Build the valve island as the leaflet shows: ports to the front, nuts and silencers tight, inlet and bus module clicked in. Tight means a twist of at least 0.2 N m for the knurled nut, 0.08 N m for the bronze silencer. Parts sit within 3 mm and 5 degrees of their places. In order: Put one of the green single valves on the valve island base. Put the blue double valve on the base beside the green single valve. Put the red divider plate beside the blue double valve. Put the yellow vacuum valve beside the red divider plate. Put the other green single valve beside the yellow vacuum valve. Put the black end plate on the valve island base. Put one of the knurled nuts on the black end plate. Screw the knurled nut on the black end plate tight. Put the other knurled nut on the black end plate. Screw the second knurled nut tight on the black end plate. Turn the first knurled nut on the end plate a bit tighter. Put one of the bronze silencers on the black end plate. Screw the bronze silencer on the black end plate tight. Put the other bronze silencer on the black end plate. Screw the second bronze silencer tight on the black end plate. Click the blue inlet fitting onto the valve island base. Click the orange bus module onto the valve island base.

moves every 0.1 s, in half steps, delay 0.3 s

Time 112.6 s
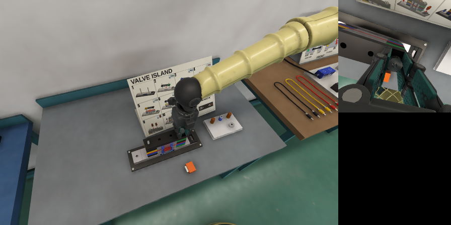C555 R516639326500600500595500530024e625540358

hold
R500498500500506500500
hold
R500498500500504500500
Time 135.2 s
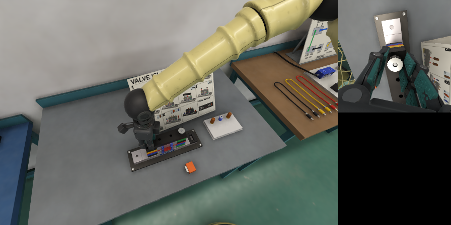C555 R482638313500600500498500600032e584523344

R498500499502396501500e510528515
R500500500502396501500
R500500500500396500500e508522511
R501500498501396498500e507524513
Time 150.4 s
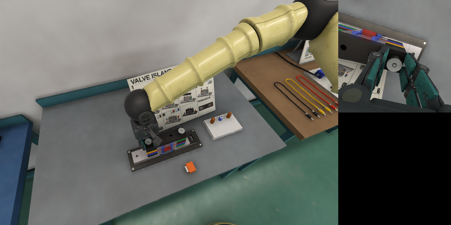C555 R482639313500600500411500455033e588537351

hold
hold
R501498498500514500500
R501498498500552500500e501494498
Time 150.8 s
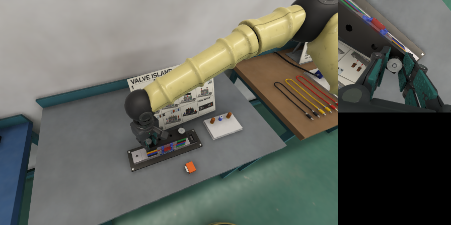C555 R482639313500600500428500430023e589539352

R501498498500586500500
R501498498500600500500e497484494
R501498498499602502500
R501498498499602502500e495484493
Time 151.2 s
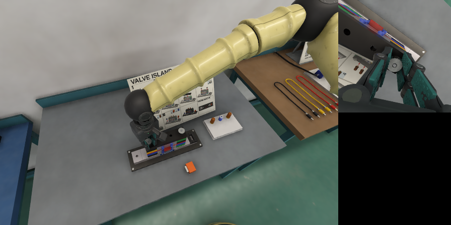C555 R482639313500600500417500444022e588538352

R501498498499602502500
R501498498497602501500e496480491
R501498498497602501500
R501498498500602500500e494478490
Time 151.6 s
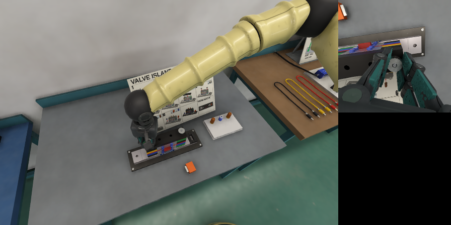C555 R482639313500600500401500516022e587534350

R501498498500602500500
R501498498500602500500e493476487
R501498498498604499500
R501498498498606499500e491472484
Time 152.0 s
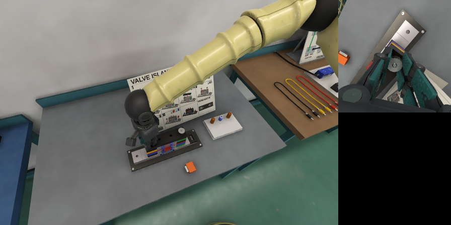C555 R482639313500600500440500580022e586529348

R502498496500606500500
R500498496500608500500e488468480
R500498496498608499500
R500498496498610499500e486466476
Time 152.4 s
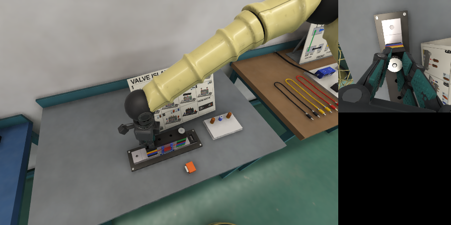C555 R482639314500600500514500599022e584523344

R500498496500610500500
R500498496500610500500e482462470
R500498496499612502500
R500498496499614502500e479456464
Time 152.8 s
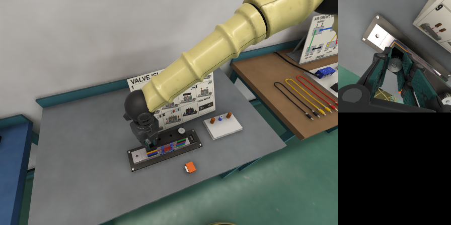C555 R482640314500600500581500559022e581517340

R500498496498612499500
R500498496498576499500e482470470
R500498496500532500500
hold
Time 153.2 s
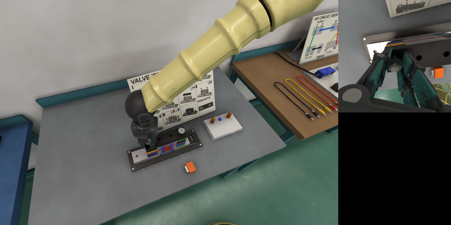C555 R482639314500600500598500481023e577508333

hold
R500498496500502500511
hold
hold
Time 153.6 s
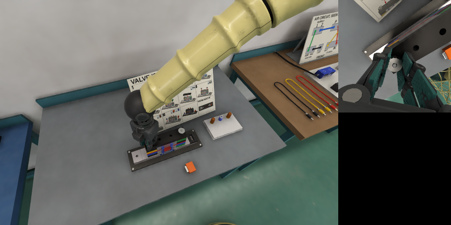C555 R482639314500600500587500450023e574504329

hold
hold
hold
R500500500
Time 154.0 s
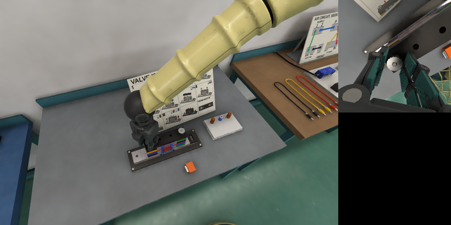C555 R482639313500600500586500449034e574504328

R500498500
R504482502500496500500
R508460502500488500503e530488507
R524452511500464500500e556494523
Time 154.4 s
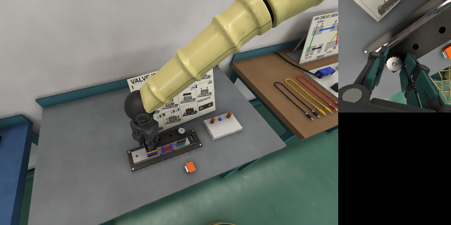C555 R482639313500600500586500449034e574504329

R542456523502434501500e578508537
R555474528500418500500e584522546
R559492530500414500500e581532548
R556500526501412498500e575534545
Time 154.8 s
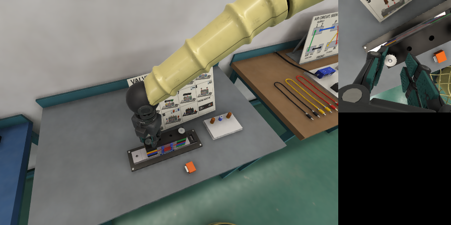C555 R486631315500600500595500467037e581503331

R558500523503412499500e574536540
R560500519501412498500e576538536
R561502517501412498500e574536531
R559518516501414498500e567538527
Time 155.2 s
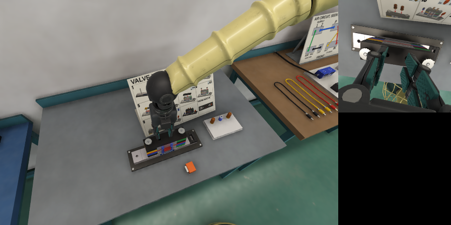C555 R499629321500600500595500532037e599509341

R556536514500418500500e558544527
R538546509500442500500e532538520
R518544505501472498500e505524512
R504528500501490498500
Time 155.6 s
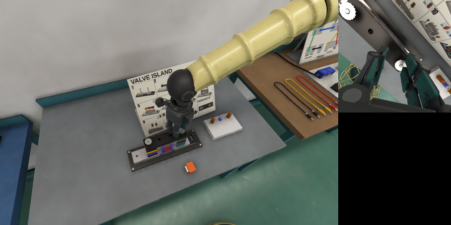C555 R512632325500600500556500583037e615517348

R499510497500498500463
hold
hold
hold
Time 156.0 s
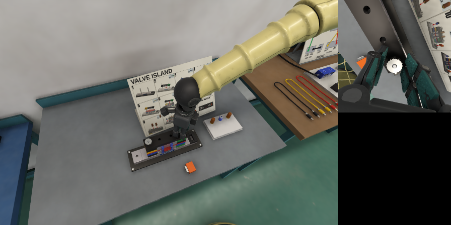C555 R516639326500600500537500593037e619523351

hold
hold
R498500499500544500500
R498500499500586500500e490478490
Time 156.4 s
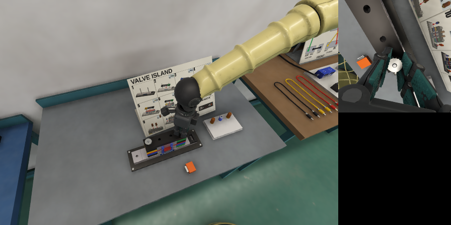C555 R516639326500600500537500593022e619523351

R499498497500602500500
R499498497500606500500e489474487
R498498499497606501500
R498498499497600501500e485474485
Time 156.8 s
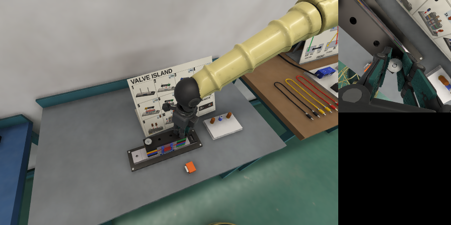C555 R516639326500600500570500572023e618521350

R498498499500564500500
R499498497502524501500
hold
hold
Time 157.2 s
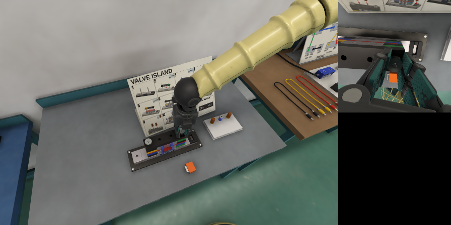C555 R516639326500600500600500509023e615515347

R498498499500502500512
hold
hold
hold
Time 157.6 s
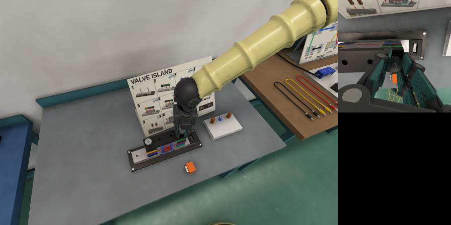C555 R516639326500600500600500504022e614514346

R501500498
hold
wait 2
R502480501500496500500
R509462505500490500500e534496500
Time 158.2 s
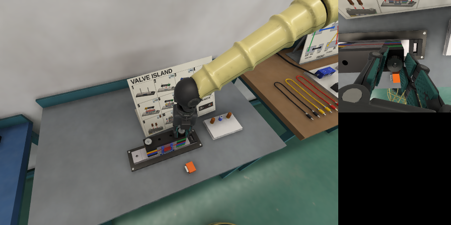C555 R516639326500600500600500503034e614514346

R530452521500468500500e566510508
R553458536500446500500e594526515
R569484549500430500500e603544520
R575516554501422498500e602558521
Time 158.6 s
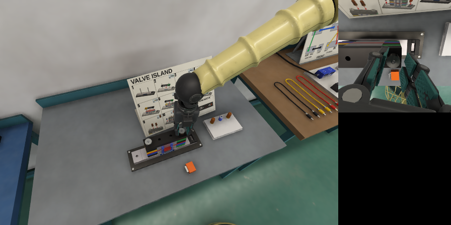C555 R517634327500600500600500510034e617513346

R577536555503420499500e597570518
R578544554503418499500e594576515
R579550552501418498500e592580511
R578554554501420498500e588582505
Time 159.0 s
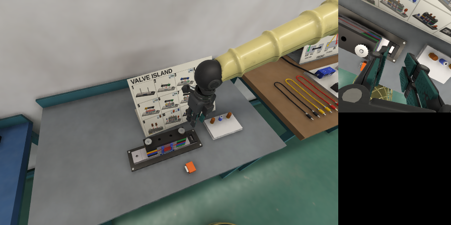C555 R532633338500600500581500559034e639522350

R574556552503422499500e587586499
R568550546503428499500e583586495
R553540536504444497500e560568494
R535526524504464497500
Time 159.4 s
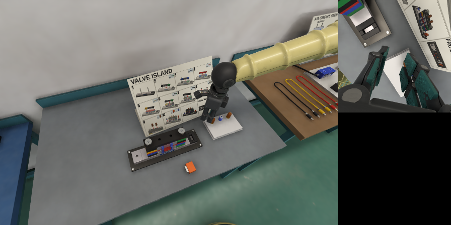C555 R549643350499600499532501595034e660540352

R515514510501482498500
R504504500501494498500
hold
hold
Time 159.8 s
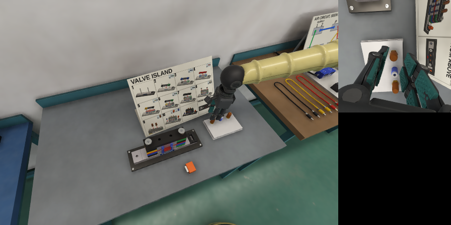C555 R560651357499600500496500600034e674556351

hold
hold
R501500503
hold
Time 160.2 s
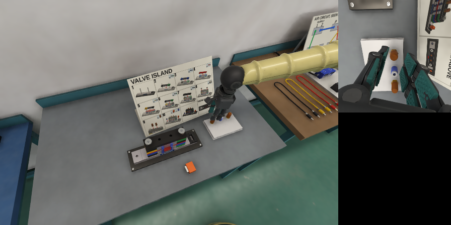C555 R560651356500600500495500600034e674556351

hold
R498498499
hold
hold
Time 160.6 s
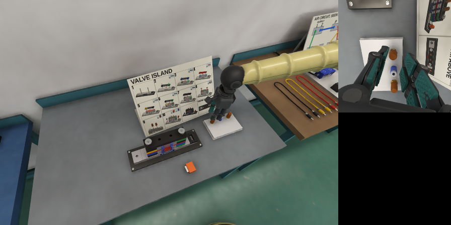C555 R560651357500600500495500600034e674556351

R504514497
R505528496
R504536497
R501538498
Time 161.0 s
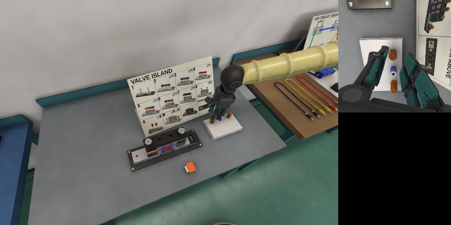C555 R560651357500600500495500600034e674556351

R501536498
R501528498
R501514498
R499504497
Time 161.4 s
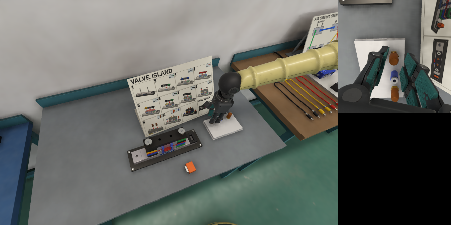C555 R561660357500600500495500600034e672556352

hold
R498498499500500500466
hold
hold
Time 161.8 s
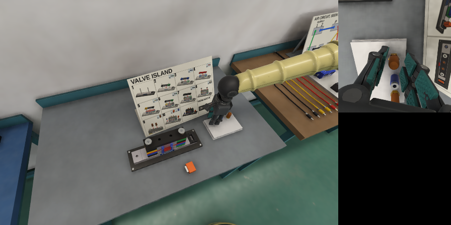C555 R561663357500600500495500600034e670555352

R501500498
hold
hold
R501490498
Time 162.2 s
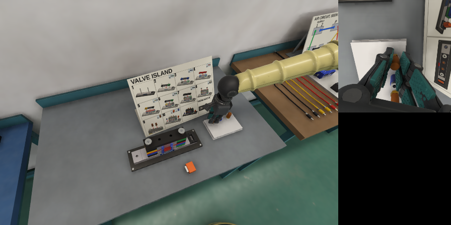C555 R561663357500600500495500600016e670555352

R499478497e515512497
R496462495500494500500e514506496
R489448492500484500500e502486496
R468428480500460500500e479456500
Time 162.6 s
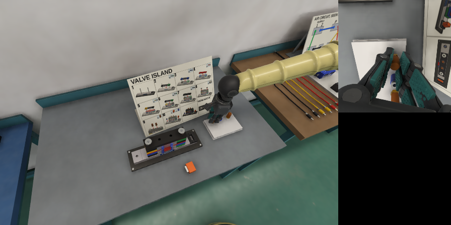C555 R561661357500600500495500600016e671555352

R448416465501434498500e452432504
R434416453501416498500e436420504
R427426449500408500500e428424502
R426436448500404500500e427434501
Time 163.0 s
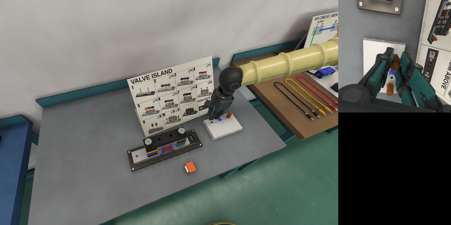C555 R556648354500600500473500596016e671553352

R426446451500404500500e427446501
R428458456500404500500e425454500
R427466458499404502500e423462499
R424472456499404502500e423470499
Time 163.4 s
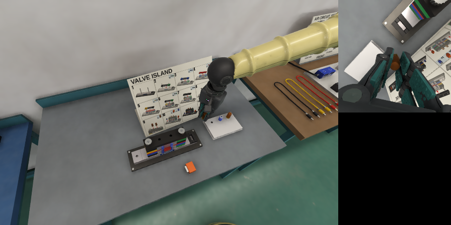C555 R540633343501600501418500557016e655535352

R422476455499404502500e423476499
R424484456500404500500e419484499
R424492459500406500500e417490498
R423500461499406502500e417500498
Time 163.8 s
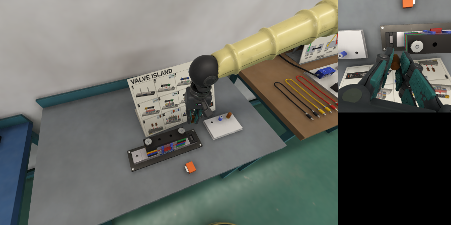C555 R524626334501600500401501488016e638526352

R422504460499404502500e420504497
R422512460501404503500e418508496
R427520463501410503500e420514496
R448528474499436502500e437520498
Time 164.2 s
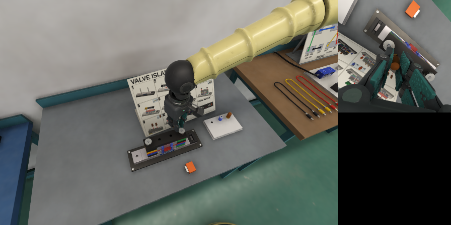C555 R508625325501600500434501425016e619523351

R471530487499464502500
R488520496499484502500
hold
hold
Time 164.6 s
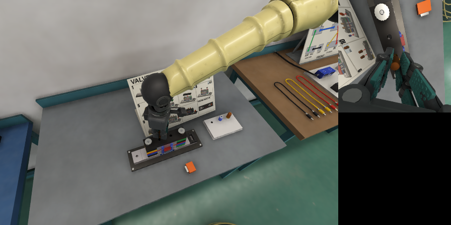C555 R494630318501600500484500401016e602525350

hold
hold
R502506501502468501500
R502512501502442501500
R500516500500458500500e499518506
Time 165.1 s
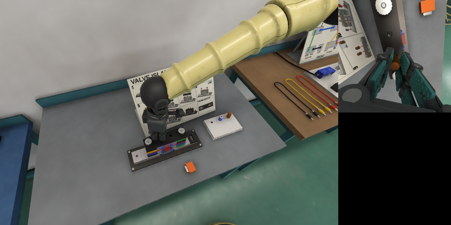C555 R493631318500600500489500401016e600527350

R500514500e497514505
R500508500e499504502
Re500500500
hold
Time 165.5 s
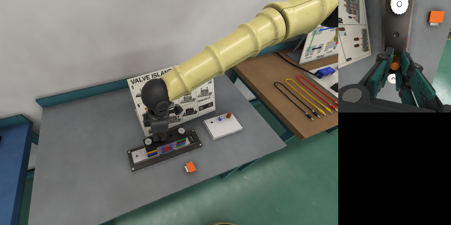C555 R493634318500600500516500401016e600529351

hold
R502504501500544500500e496492495
R500504500500586500500e493484492
R500504500500602500500
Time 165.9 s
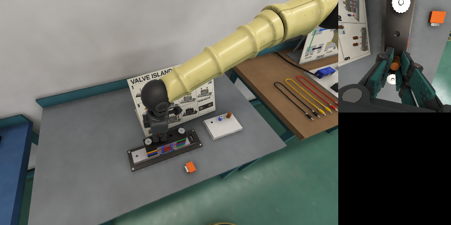C555 R493634318500600500517500401016e600530352

R500504500498604499500e491478488
R500504500498604499500
R500504500500604500500e491478488
R500504500500606500500
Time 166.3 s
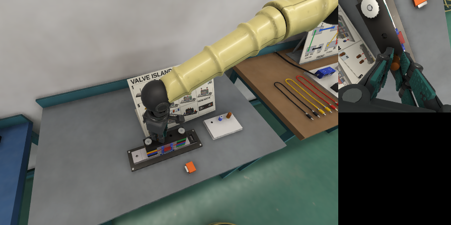C555 R493634318500600500458500409016e599526350

R500504500498606499500e488474484
R500504500498608499500
R498504499500608500500e485470481
R498504499500608500500
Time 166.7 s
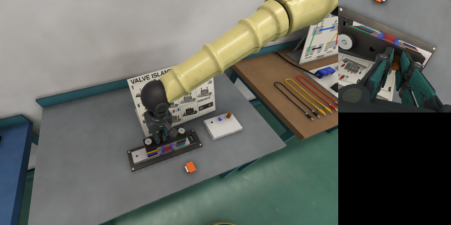C555 R493635318500600500406500465016e597521347

R498504499497608501500
R498504499499608502500e480464473
R498504499500610500500
R498506499498612499500e475460466
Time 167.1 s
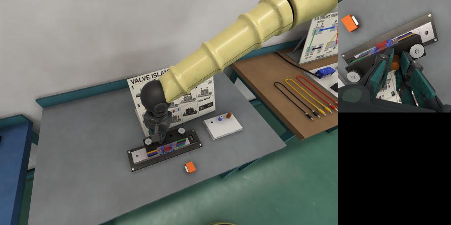C555 R493634318500600500410500543016e593514343

R498506499500612500500
R498506499500614500500e470458459
R498506499498614499500
R500506500497616501500
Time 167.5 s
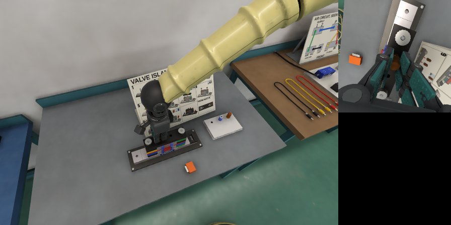C555 R493634318500600500471500596016e589505336

R500506500500618500500e458452439
R500506500500620500500
R500506500498620499500
R500506500498620499500e447462426
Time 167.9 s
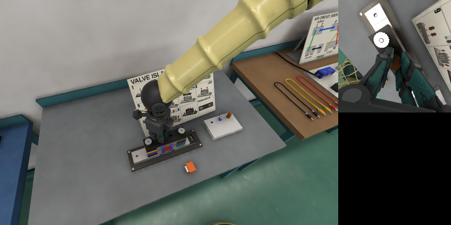C555 R493634318499600500553500585016e583495326

R501506498499620497500
R501508498499618497500e444470422
R501508498501618498500e443476424
R501508498501620498500e443480421
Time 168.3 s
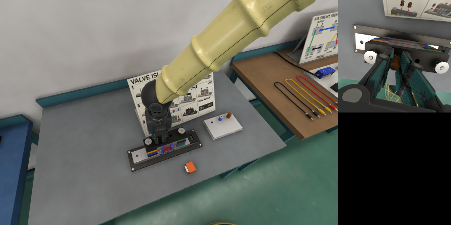C555 R493634318499600500599501511016e573486311

R501508498499602497500
R501508498499556497500
hold
hold
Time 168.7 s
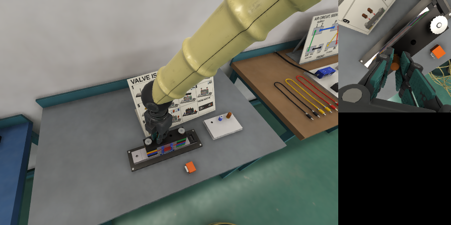C555 R493634318499600500573501431016e563480295

R501508498501500498510
R501508498501500498509
hold
hold
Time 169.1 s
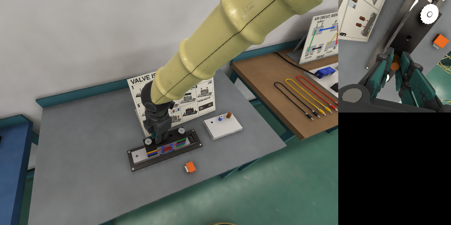C555 R493634318500600500562500421016e559479290

R503498499500498500500
R501498498500464500500
R498498499500420500500e537510554
R500500500500396500500
